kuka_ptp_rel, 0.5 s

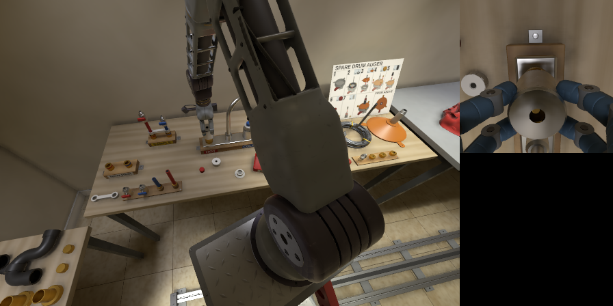R joints 1 47 105 -1 28 16, 754 -16 135, 0 -1 -100, 96 -29 0, 34, tips 18 -24 146, 18 26 146, -18 25 146, -18 -24 146. Torso joints 538. Base. Head -28 54. Camera 199 156 721, 53 -27 -81, -46 -89 0

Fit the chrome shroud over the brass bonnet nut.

PTP_REL {A1 0.00, A2 1.31, A3 -0.25, A4 -0.02, A5 -1.07, A6 0.03}
GRIP(19.5)
